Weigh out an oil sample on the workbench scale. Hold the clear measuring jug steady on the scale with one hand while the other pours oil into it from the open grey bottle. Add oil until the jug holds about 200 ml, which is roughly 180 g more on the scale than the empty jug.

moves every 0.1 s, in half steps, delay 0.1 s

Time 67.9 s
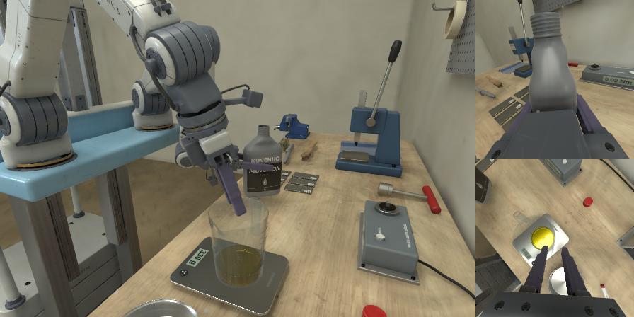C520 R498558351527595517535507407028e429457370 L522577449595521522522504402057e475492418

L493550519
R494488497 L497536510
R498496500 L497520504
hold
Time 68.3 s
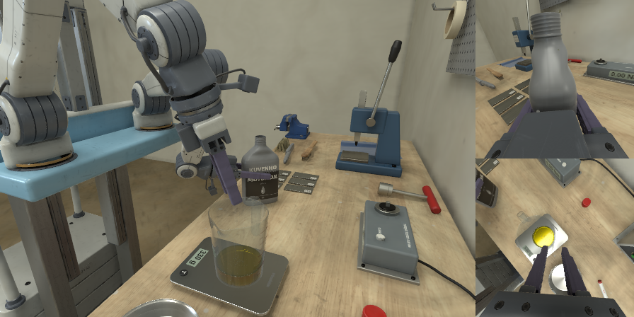C520 R497553350527595517535507407028e426455371 L521586453595520523524501403057e480506415

hold
R500500500
L500500500
hold
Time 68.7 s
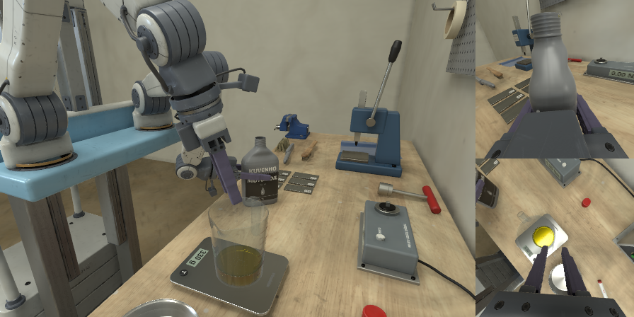C520 R497553350527595517535507407028e426455371 L521586453595521523524501403057e480506415

L500502500498502500523
hold
hold
L500500500500500500500
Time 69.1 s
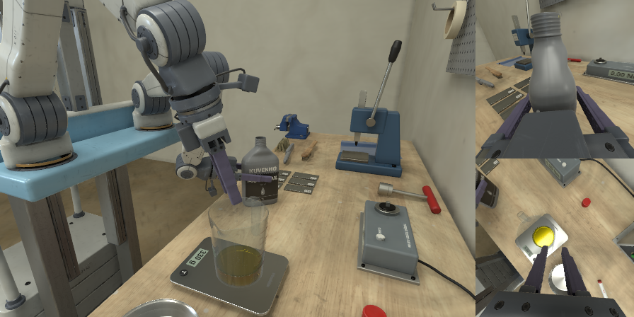C520 R497553350527595517535507407028e426455371 L521586453595521522523500403080e480506415

R500496500500500500540 L494498499500498500500
R498490500500500500540 L482496497500492500500
R494482497500500498531 L462492495500486500500
R491472495 L441486489500478500500
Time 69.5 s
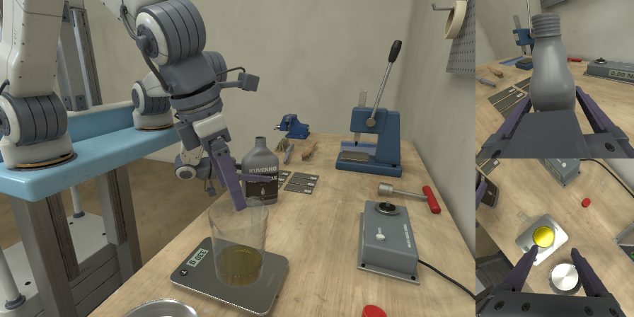C520 R497552350527595517535507407079e425454371 L519586452594521525526500403080e477505413

R489464492 L420480482500470500500
R487458492 L403476474500462500500
R487454492 L392476466500456500500
R487452492 L385476457500454500500
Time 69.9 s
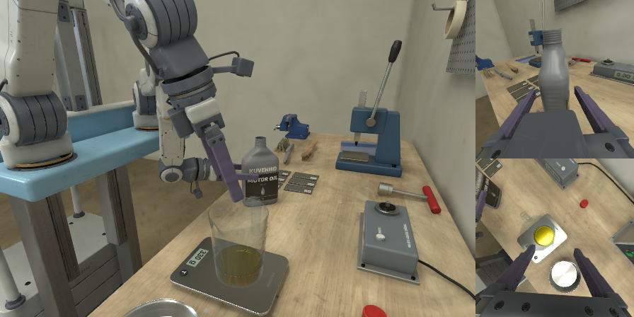C520 R495547349528594518535507407079e422453371 L507582450590520540541500409080e461501405

R487456492 L392478452500454502500
R489460492 L404480452500458502500
R491466493 L423484458500464502500
R493474495 L442486465500472502500
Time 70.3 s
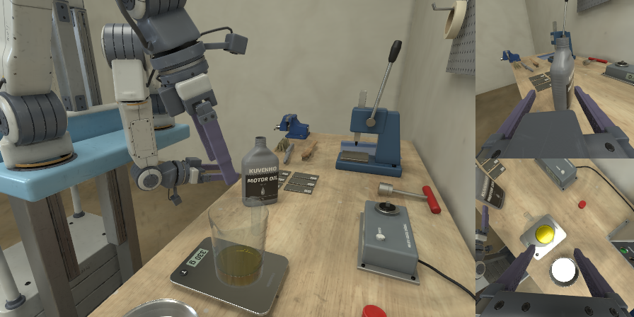C520 R493540347528594517535507407079e419451373 L490579442577520560561500421080e442493402

R494482497 L461490476500482500500
L480494487500490500500
hold
hold
